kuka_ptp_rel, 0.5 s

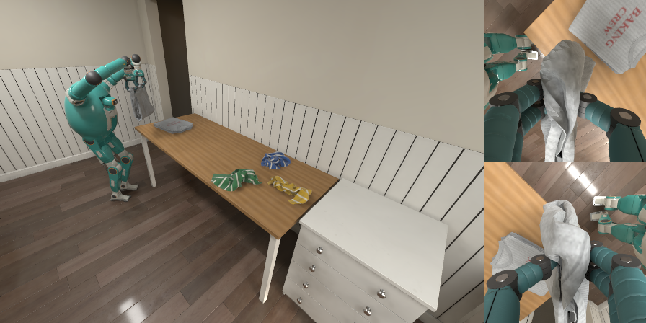R joints 121 53 -72 88 119 -106 -113, 415 -100 1228, 0 0 -100, -100 1 0, 6, tips 0 -12 144, 12 11 145, -12 11 145. L joints 125 54 -79 87 -58 102 63, 418 96 1230, 0 -1 -100, 100 -1 0, 3, tips 0 9 143, 12 -12 146, -12 -11 146. Torso joints 486. Base. Camera 1237 -1927 1666, 7 85 -52, 100 -5 5

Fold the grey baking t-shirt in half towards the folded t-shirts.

R: PTP_REL {A1 0.28, A2 -0.29, A3 0.02, A4 0.15, A5 0.12, A6 -0.01, A7 0.50}
R: GRIP(0.0)
L: PTP_REL {A1 -0.01, A2 0.67, A3 0.13, A4 0.74, A5 0.11, A6 -0.09, A7 0.13}
L: GRIP(0.0)
SET_base({forward -9.6, left 12.0, turn_left -0.52})
